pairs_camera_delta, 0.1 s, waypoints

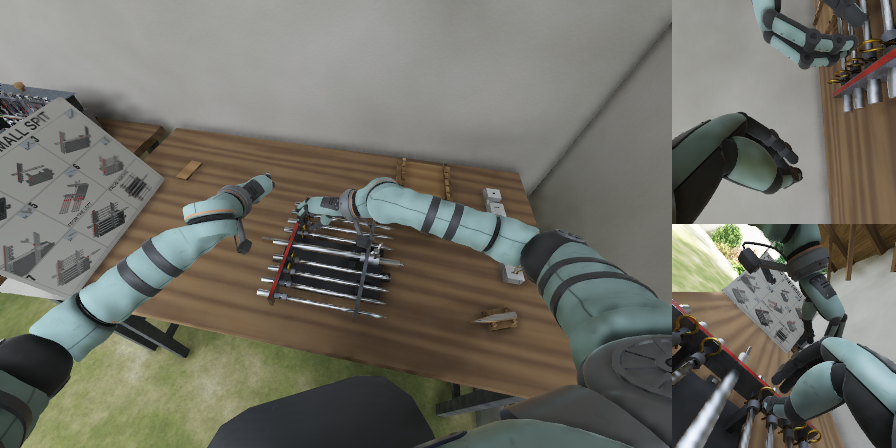R -66 0 636, -42 47 77, -86 -47 -19, 14, tips 12 25 105, 18 52 105, 4 52 106. L -179 -82 629, -31 -14 94, -74 66 -15, 3, tips 13 -31 104, 18 -47 105, 3 -47 105. Base. Camera 613, 2 -62 -78

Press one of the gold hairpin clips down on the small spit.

R: position x=-1 y=-1 z=+0 grip=-1 thumb thumb_x=+0 thumb_y=+0 thumb_z=+0 index index_x=+0 index_y=+0 index_z=+0 middle middle_x=+0 middle_y=+0 middle_z=+0 | L: position x=+0 y=+0 z=+0 rotation rx=+0.0 ry=+0.2 rz=+0.1 grip=+1 thumb thumb_x=+0 thumb_y=+0 thumb_z=+1 index index_x=+0 index_y=+0 index_z=+0 middle middle_x=+0 middle_y=+0 middle_z=+0 | base forward=+0 left=+0 turn_left=+0.0
